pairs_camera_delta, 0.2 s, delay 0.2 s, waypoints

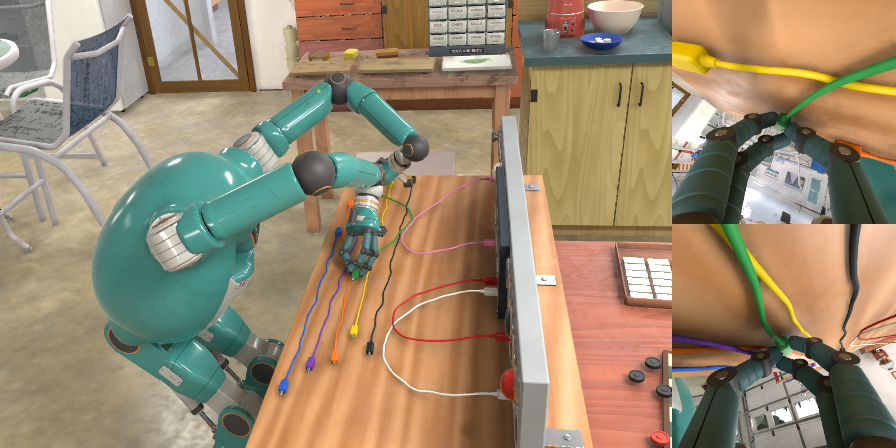R 45 106 1651, -17 95 -27, 75 -6 -66, 0, tips 0 -10 144, 12 12 147, -12 -2 144. L 83 -101 2029, -55 43 71, -28 71 -65, 0, tips 0 8 144, 12 -14 147, -12 1 142. Base. Camera 1717, -8 -88 -47

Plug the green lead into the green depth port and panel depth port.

R: position x=+1 y=+1 z=+0 rotation rx=+0.1 ry=+0.0 rz=+0.0 thumb thumb_x=+0 thumb_y=+19 thumb_z=-9 index index_x=+0 index_y=-20 index_z=-9 middle middle_x=+0 middle_y=-10 middle_z=-5 | L: position x=+0 y=+0 z=+1 rotation rx=-0.1 ry=+0.0 rz=+0.0 thumb thumb_x=+0 thumb_y=-18 thumb_z=-10 index index_x=+0 index_y=+22 index_z=-10 middle middle_x=+0 middle_y=+7 middle_z=-4 | base forward=+0 left=+0 turn_left=+0.0
